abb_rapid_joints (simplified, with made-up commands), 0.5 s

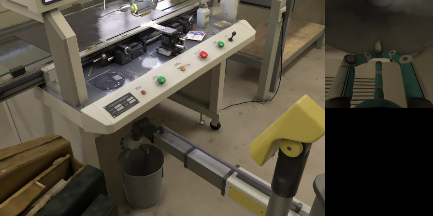R joints -42 171 169 5 -61 -72, 706 618 284, 31 38 -87, -43 87 23, 21, tips 0 -19 146, 16 9 147, -16 9 147. Torso joints 18. Camera -555 480 1432, 82 -4 -58, -6 -100 -3
MoveAbsJ [-42.1,171.2,169.0,5.0,-60.7,-72.0], v10, fine, tool0;
g_MoveTo 21.2;
Set_thumb [0.0,-18.5,146.3];
Set_index [16.2,9.3,146.7];
Set_middle [-16.3,9.1,146.6];
Set_torso [17.9];

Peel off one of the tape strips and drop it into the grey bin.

MoveAbsJ [-42.1,175.8,173.7,5.6,-57.7,-72.3], v50, fine, tool0;
g_MoveTo 21.1;
Set_thumb [0.0,-19.5,147.3];
Set_index [16.7,9.5,146.8];
Set_middle [-16.1,9.2,146.6];
